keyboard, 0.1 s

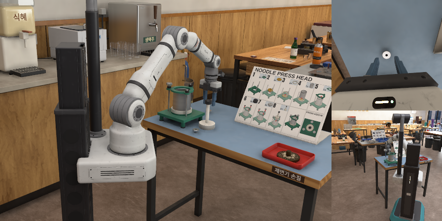R 248 596 1932, -1 100 0, 74 0 -67, 44. Base. Camera 656, 1 32 95, 100 -3 0

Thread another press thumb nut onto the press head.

> f5
